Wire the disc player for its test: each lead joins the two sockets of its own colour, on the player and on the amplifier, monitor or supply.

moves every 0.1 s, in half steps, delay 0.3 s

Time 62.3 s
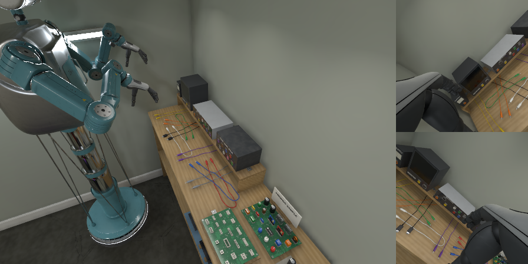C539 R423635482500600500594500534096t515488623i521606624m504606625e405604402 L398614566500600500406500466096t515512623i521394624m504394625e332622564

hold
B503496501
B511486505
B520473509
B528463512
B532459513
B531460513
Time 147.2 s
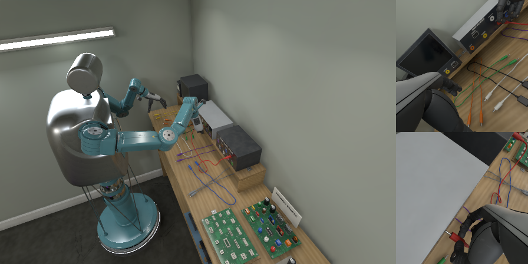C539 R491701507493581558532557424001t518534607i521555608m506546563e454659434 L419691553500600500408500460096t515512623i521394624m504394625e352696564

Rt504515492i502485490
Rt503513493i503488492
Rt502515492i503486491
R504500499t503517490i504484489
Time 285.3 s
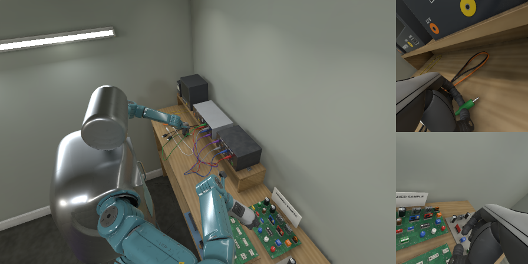C539 R530681344511598518585500447011t517528606i518566608m507543574e499622277 L469733532514599497481500402001t519466606i519444609m507455563e389659504

Lt500504500
L502502501t500501500i500496500
L502502501499500496500t500498500
L500502500497500489500
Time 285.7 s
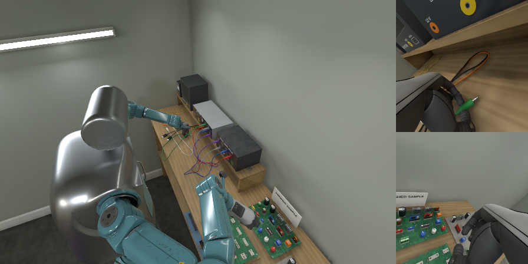C539 R530681344511598518585500447011t517528606i518566608m507543574e499622277 L469733532514599497481500402006t519469606i519442608m507455563e389659504

L499502502494500473500t500498500
L499502502492502460500t500498500
L498502499491502451500t500499500i499500501
L499504497490502448500
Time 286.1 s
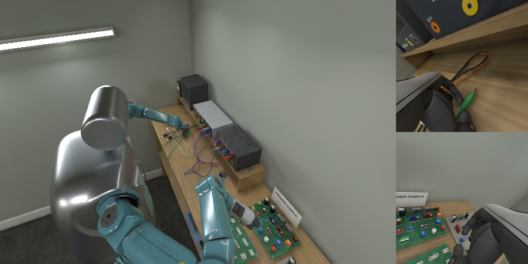C539 R530681344511598518585500447011t517528606i518566608m507543574e499622277 L469733532517598497481500402007t519469606i519439608m507455563e388658504

L501506498492502460500
L501508498494502475500t499499500i499502500m500501508e490498499
L501508496495500488500t499495500i500505500m500501511
hold
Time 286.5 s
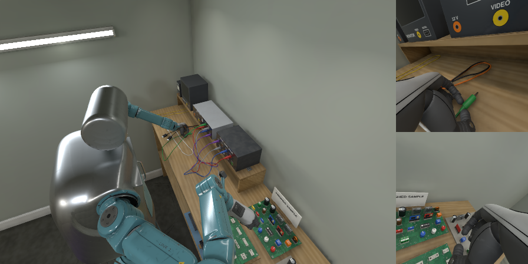C539 R530681344511598518585500447011t517528606i518566608m507543574e499622277 L470733532548587491480501402006t519468606i519439608m507455563e380656504

Li500505500
Lt500500499i500501499
Lt500493495i501508495m500500498
Lt501485490i503514490m500500497
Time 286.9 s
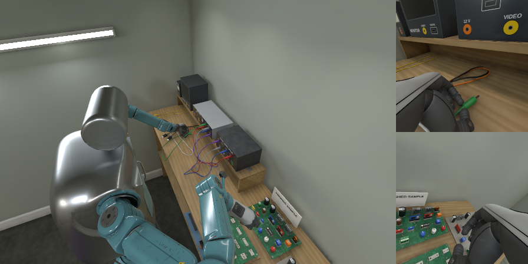C539 R530682344511598518585500447011t517528606i518566608m507543574e499622277 L471733531558581488479500402001t518465606i519442608m507457573e378655504

Lt502482489i504517489m500500497
Lt502481489i504518489m500500497
Lm500500497
Lm500500497
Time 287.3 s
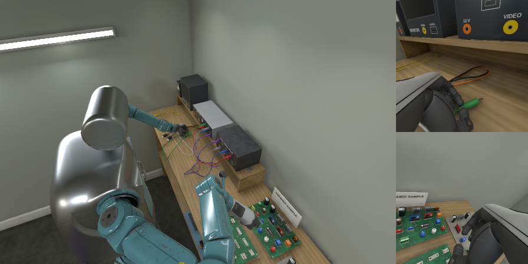C539 R530682344511598518585500447011t517528606i518566608m507543574e499622277 L471733531558581488479500402000t518464605i519443607m507456572e378656504

Li504519488m500500497
hold
L497494497t503481488m500500497
L493476496
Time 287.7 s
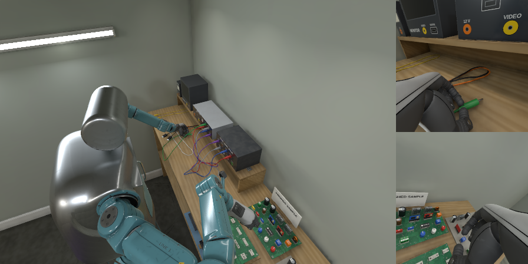C539 R530681343511598518585500447011t517528606i518566608m507543574e499622277 L471733531558581488479500402000t518464606i519443607m507456568e378655504

L492450493497500501500t503482488i504518486m500500497
L492436491494500500500t502487493i503513491m500500497
L494452492494500500500t500493497i501508496
Lt500495499i501505498m500499498
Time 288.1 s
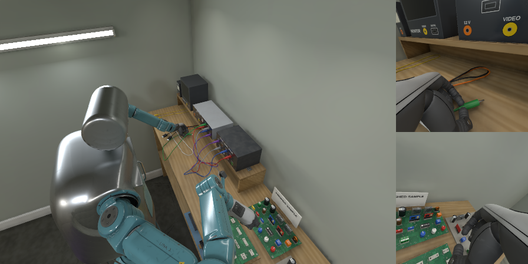C539 R531682344511598518585500447011t517528606i518566608m507543574e499623277 L470731531557581488479500402000t518460604i519447607m507456565e377654504

Li501506498
Lt500494498m500499500
L500500500i500507496
hold
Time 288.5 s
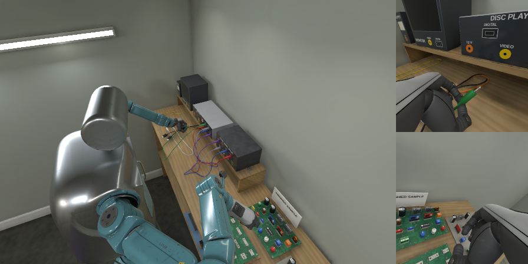C539 R530681344511598518585500447011t517528606i518566608m507543574e499622277 L469722529557581485480497402000t519459603i521448606m507456562e374647505

hold
Li500508495
L500508500502500501500
L498524499504500499500
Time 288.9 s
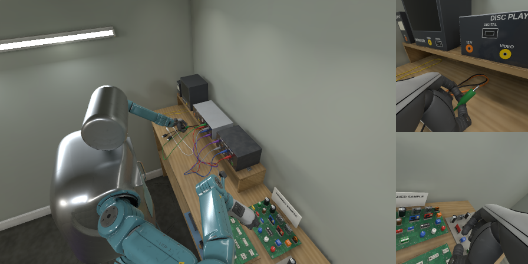C539 R530681344511598518585500447011t517528606i518566608m507543574e499622277 L469722529557581485480497402000t518459604i521448607m507455562e374647505

L496538499507500498500
L496544499
L496540501
L496532499
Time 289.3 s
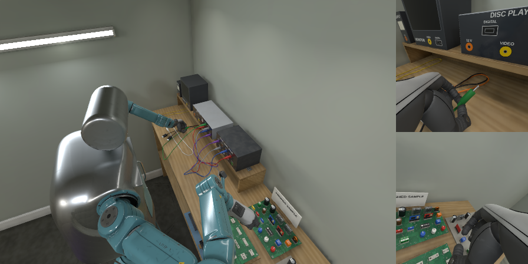C539 R530681344511598518585500447011t517528606i518566608m507543574e499622277 L469724529557581486480498402000t518459604i519448607m507455562e374649504

L498520499t501495498i501506496m500500501
Lt500501501i500499499m500500503
Lt500509503i499490500m500501508
Lt500513503i498487501
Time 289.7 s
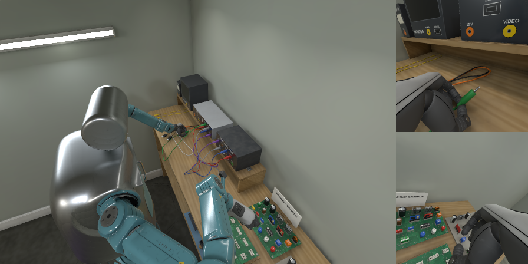C539 R530681344511598518585500447011t517528606i518566608m507543574e499622277 L468732529558581488480500402000t518459604i519448607m507455562e376653504

Lt500513502i498487501m499501506
L500502500t500511502i499491501m499500508
Lt499507501i499494501m499500508
Lt499505501
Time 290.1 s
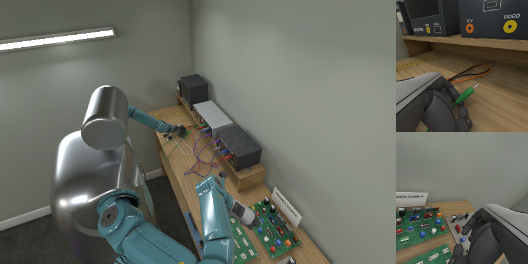C539 R530681344511598518585500447011t517528606i518566608m507543574e499622277 L468733529558581488480500402001t518464605i518440607m507456568e376654504

Lt499499499i500501499m500500501
Lt500491497i501509497m500500497
Lt501483494i503516494
Lt502480491i504519491m500500497
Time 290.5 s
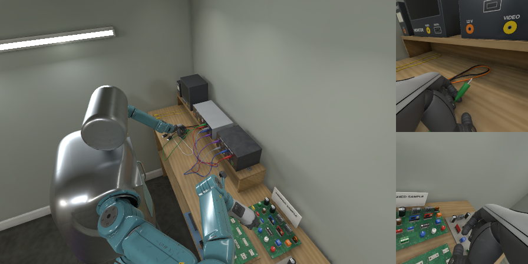C539 R530681344511598518585500447011t517528606i518566608m507543574e499622277 L468733529558581488480500402014t518474607i517432608m506457576e376654504

Lt501488495i502511495m500500497
Lt499512505i498488505m500499502
L500494500i496488506
L500480500m500499504
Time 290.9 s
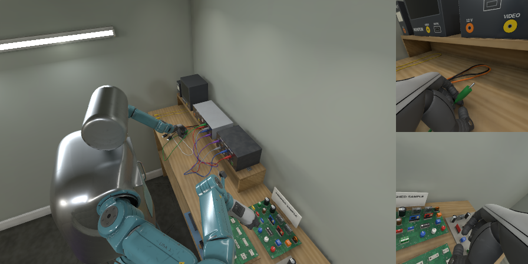C539 R530682344511598518585500447011t517528606i518566608m507543574e499622277 L468733529558581488480500402000t519460601i521445603m506457572e376654504

L504472495i498495502m500500503
L512474483i498497500
L518478472i499499500m501500500
L521478469i499500499
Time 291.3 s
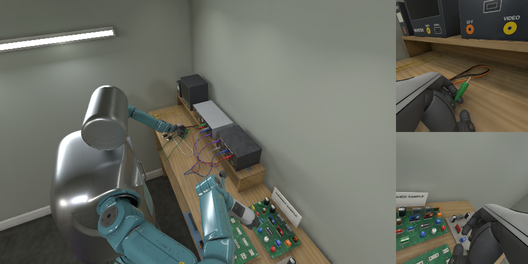C539 R530681344511598518585500447011t517528606i518566608m507543574e499622277 L468732529558581488480500402009t518470606i519435608m506456574e375653504

L517484474i500501499m500500499
L509492486i500502499
L503498497
Li500501500
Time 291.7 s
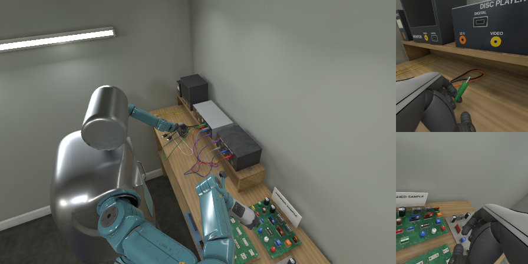C539 R530681344511598518585500447011t517528606i518566608m507543574e499622277 L471726524558581488480500402012t518472606i517433608m507456575e376652504

hold
hold
hold
L497512501t500501500i500499500
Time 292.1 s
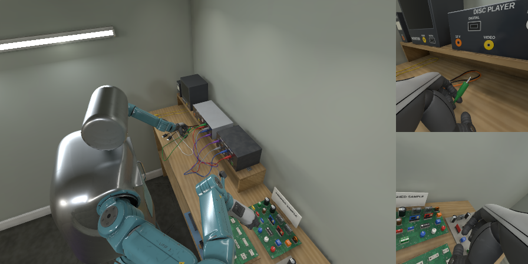C539 R530681344511598518585500447011t517528606i518566608m507543574e499622277 L472725523558581488480500402012t518472606i517434608m506456575e376652504

L492522504t499507500i499493500
L491526503t498513502i498488500
L492524506t497516508i498484508
L494518504t498514510i499487510
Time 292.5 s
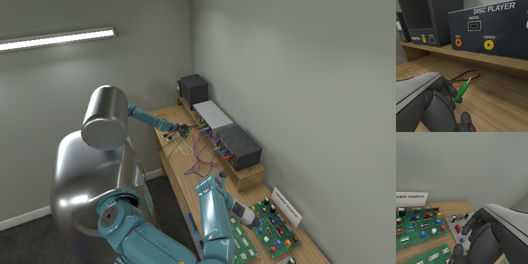C539 R530681344511598518585500447011t517528606i518566608m507543574e499622277 L472726523558581488480500402012t518472606i517434608m506456575e376652504

L497512503
Lt498504504
L498510499t497504502i499496502
Lt496504501
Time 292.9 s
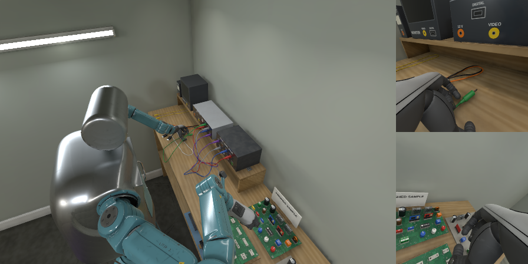C539 R530681344511598518585500447011t517528606i518566608m507543574e499622277 L470731524558581488480500402035t515487613i515418614m506456575e376654504

Lt497505501
L501510498i498495501
Lt497506501
L501508498i498494500
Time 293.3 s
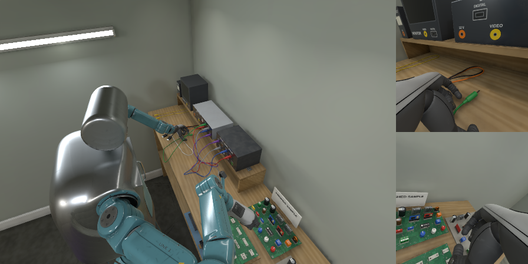C539 R530682343511598518585500447011t517528606i518566608m507543574e499622277 L470730524558580488480500402037t516489617i516417618m506456575e376654504

L499508497
L499506497t496504500
L499504497
L500500500t496504499
L499496502
L500490500t497502499
L500484500t499500500i501502500
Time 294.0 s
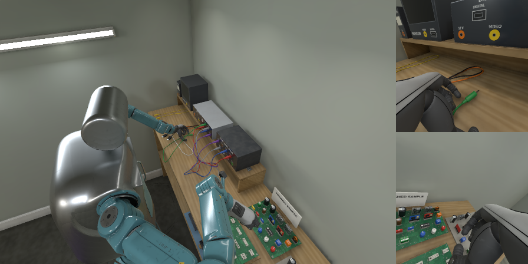C539 R530682343511598518585500447011t517528606i518566608m507543574e499622277 L470730524558581488479500402043t515492618i515413618m506456575e376654504

L500482500t502497500i501503500
L500482500t503497500i501503500
hold
Lt501499500
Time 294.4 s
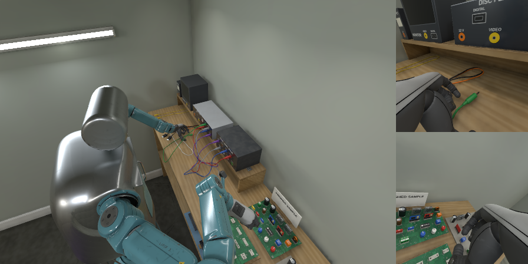C539 R530681344511598518585500447011t517528606i518566608m507543574e499622277 L470728524558581488480500402046t512495617i514411618m506456575e375652504

L500500500
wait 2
L506502502500492500500t501494493i501506492
L511504506500484500500t501489490i501511490
L514506509500482500500t501488491i501511491
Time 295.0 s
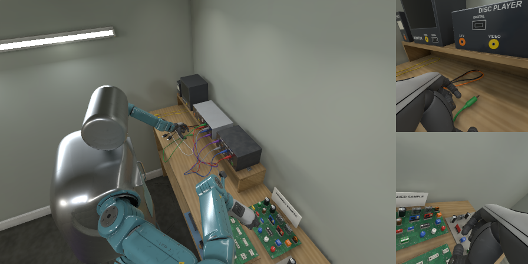C539 R530681344511598518585500447011t517528606i518566608m507543574e499622277 L470726524558581488480500402041t515492617i515414618m506456575e375651504

L514506509500480500500t501490495i501510496
L514504509500480500500t501492498
L514504509500480500500t502492499i501505499
L515504507500480500500i501505500e528518499
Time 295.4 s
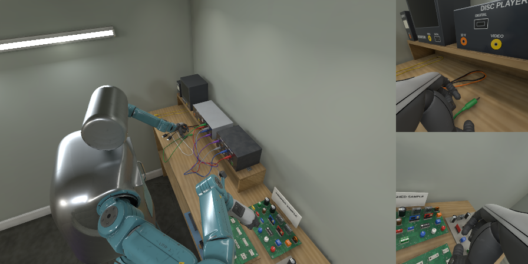C539 R530681344511598518585500447011t517528606i518566608m507543574e499622277 L472726525559581493488500401027t516482608i516424609m506456575e377654504

L515506507500480500500t500501499i501505498m500500498
L516504509500480500500t499504500i500501500m500500499
L514506509500482500500t500500501i500501500
L509506505500488500500m500500501
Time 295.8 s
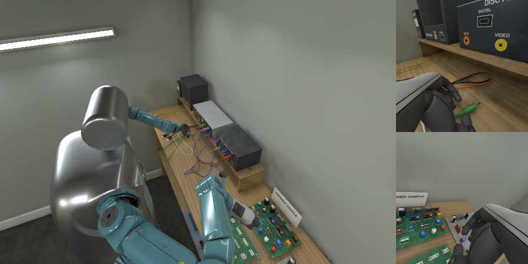C539 R530681344511598518585500447011t517528606i518566608m507543574e499622277 L475727527559581501503500400014t517473606i517432607m506456575e382658504

L504510501t500498499i500503499
L499518502t501490496i502511496m500500498
L499526504t500497498i500502499m500500499
L499524502t500500501i499497502m500500501
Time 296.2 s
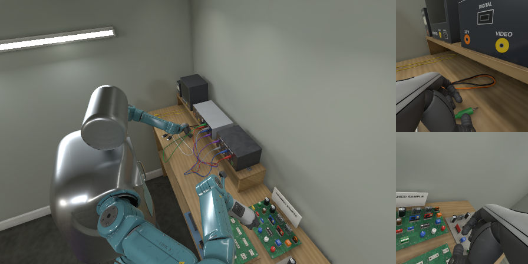C539 R530682344511598518585500447011t517528606i518566608m507543574e499622277 L478728529558581508515500401013t517474607i518434607m506456574e386662503

L500518500t500502502i499499503
Lt500498502i500503502m500500501
Lt500497501
Lt500496500i501505500
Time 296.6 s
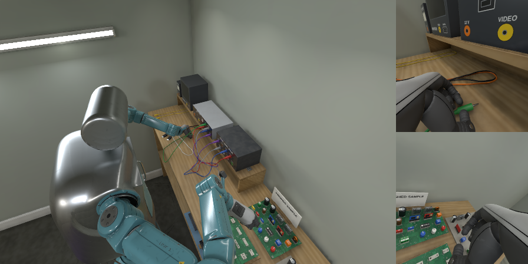C539 R530681344511598518585500447011t517528606i518566608m507543574e499622277 L478733530558581509515500401007t518469605i518438606m506457573e387665502

Lt500496500i501505500
Li500505500
Lt499499499i500502499
Lt500491494i501509494m500500498
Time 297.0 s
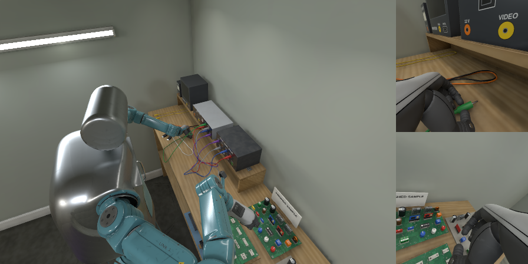C539 R530681343511598518585500447011t517528606i518566608m507543574e499622277 L478733530559581509515500401004t518467606i518441608m506457574e387665502

Lt501483490i503515490m500500497
Lt502481489i504516489m500500497
L498506499t502481490i504518489m500500497
Lm500500497
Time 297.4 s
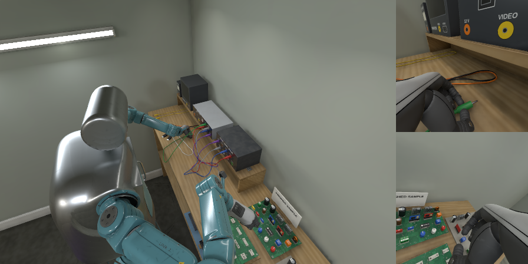C539 R530682344511598518585500447011t517528606i518566608m507543574e499622277 L478733530559581509515500401001t518466606i519443607m506457574e387665502

Lm500500497
Lm500500497
hold
Lm500500497
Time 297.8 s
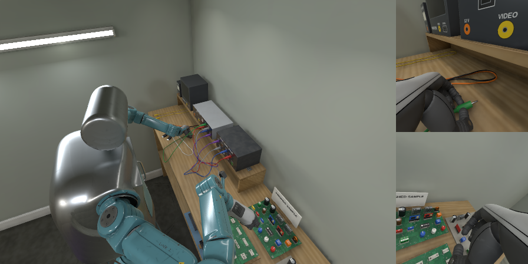C539 R530681343511598518585500447011t517528606i518566608m507543574e499622277 L478733530559581509515500401000t518464605i519444607m506456570e387665502

L498506499
L491492495t503481489m500500497
L484474491499502502500
L483450488498506499500t503483490i504517489m500499498
L481442487494510498500t502487493i503513492m500499498
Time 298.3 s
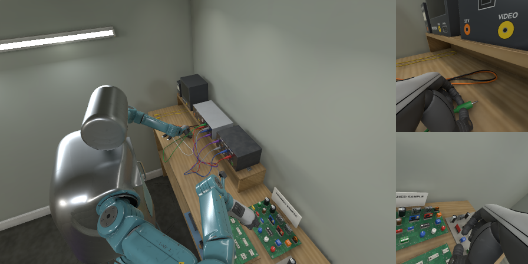C539 R530682343511598518585500447011t517528606i518566608m507543574e499622277 L477733529558581509515500401000t518464605i519444607m506456565e387665502

L488460492t501491495i502510494m500499498
Lt501492496i502508495m500499499
hold
hold
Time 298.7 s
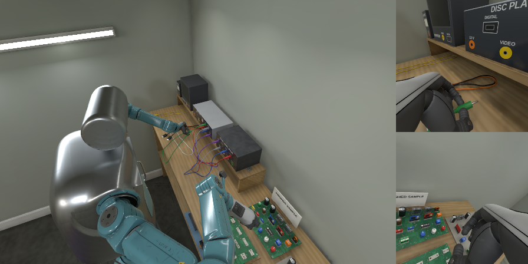C539 R530681344511598518585500447011t517528606i518566608m507543574e499622277 L473723527559581504511498401000t518464606i519444608m506455563e382658504

hold
L494466487492506499500
L490432472481514500500
L492410460477518499500t502491496i501510494m500500501
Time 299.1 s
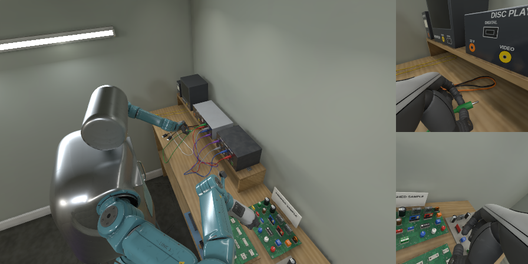C539 R530681344511598518585500447011t517528606i518566608m507543574e499622277 L474723527559581504510497401000t518465606i520444608m506455562e381657504

L498408447473518500500t502489494i501511492
L508408435468518500500t502487493i502513491
L517410423466518501500t503485492i502515490
L523416411466516501500t503482489i500516488
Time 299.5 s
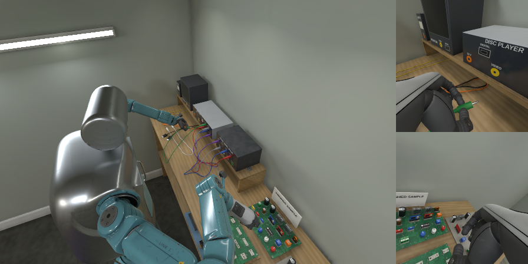C539 R530681344511598518585500447011t517528606i518566608m507543574e499622277 L472709520559580488501485401000t518465606i519444608m506455562e376647505

L528422400465514503500t504481488i503518487
L536432390465512505500i504517488
L542442383465510505500t503481489e568532510
L546452378465506505500e586534507
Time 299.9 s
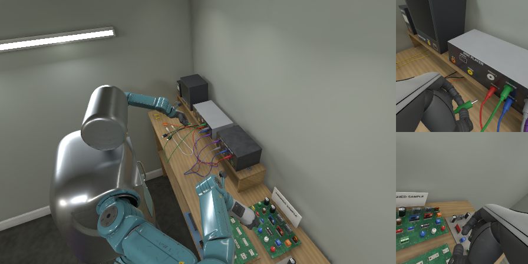C539 R530681344511598518585500447011t517528606i518566608m507543574e499622277 L475691502556575464491462408000t518465606i519444607m506455563e373641505

L547462374467502506500t503483490i504516489
L550476373469500505500t502486493i503513492m500500499
L552486374472500503500t501490495i502510494
L553498376473500504500t501493497i501508496
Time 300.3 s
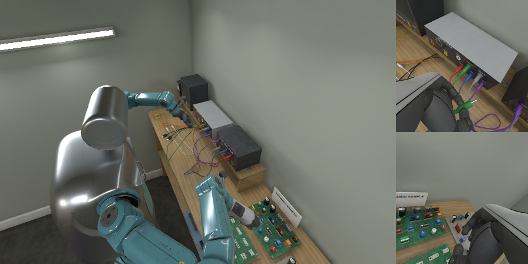C539 R530682344511598518585500447011t517528606i518566608m507543574e499622277 L484679477550565443488440421000t518464606i519444607m506455563e386647507

L552508378478500503500i502508495
L551520384483496501500e598534458
L548532392489490501500e590532451
L547542402496480501500t501491495i501509494m500500501
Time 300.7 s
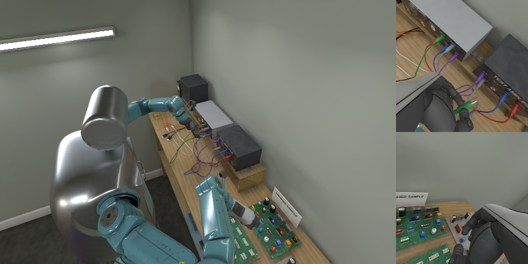C539 R530681344511598518585500447011t517528606i518566608m507543574e499622277 L494676450549554431490425434000t518465606i519444608m506455562e409656504

L545552414498472499500t502488494i501511493
L543560432501464498500t502486493i502513492e560578414
L541564450501460498500t503485491i503514490e537616386
L540562473500458500500t503483490i501516488e514618380
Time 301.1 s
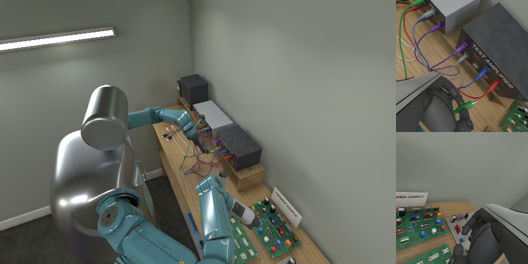C539 R530681344511598518585500447011t517528606i518566608m507543574e499622277 L505683428555550433497421439000t518465606i519444607m506455562e428663493

L538558493500458500500t504481488i503518487e501590395
L535544509500462500500t503481489i504517488e498558422
L532530517500470500500e500534443
L521516513500482500500t502480488i504519488e500516468
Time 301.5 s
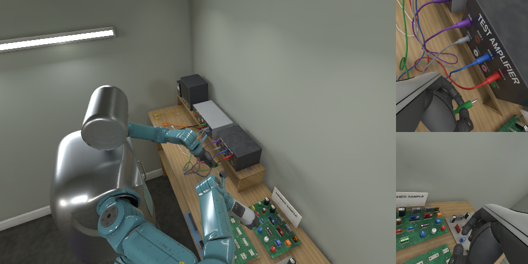C539 R530681344511598518585500447011t517528606i518566608m507543574e499622277 L514696419571550451514421440000t518465606i519445607m506455563e437683472

L506506506t501483491i503516491m500500499
Lt501487493i503512493m500500498
Lt500490496i502510495
Lt501490495m500500499
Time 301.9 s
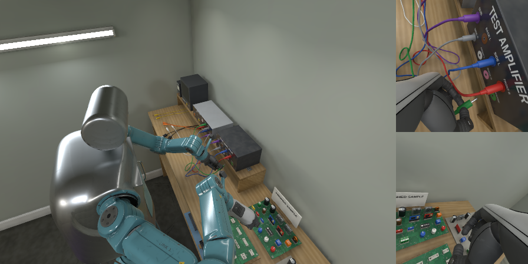C539 R530681344511598518585500447011t517528606i518566608m507543574e499622277 L520701422579550464524421444000t519464606i519445607m506455563e437691459

L504500501501504503500m500500501
L509500505503512511500
L516500509502518520500
L522500511503522522500
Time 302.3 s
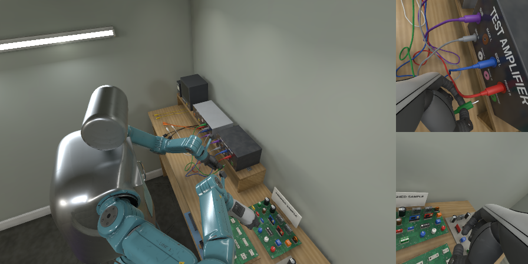C539 R530682344511598518585500447011t517528606i518566608m507543574e499622277 L520701422579550464524421444000t518465607i521444608m506455561e437691459

L524498510503522522500
L523498507503516516500
L517498506501510509500t501487493i500512493
Lt502485492i501514491
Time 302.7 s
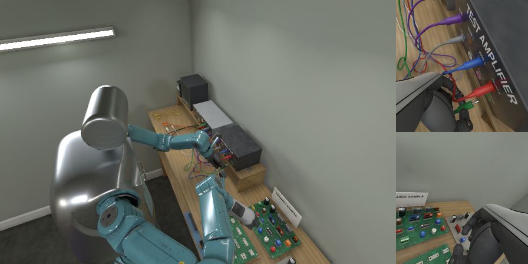C539 R530681344511598518585500447011t517528606i518566608m507543574e499622277 L523702424566560456527426439000t518465607i521445608m506455562e441687460

Lt502483490i501516489
Lt503481489i503517488
Lt503480487i504519486
Lt503479487i504520486
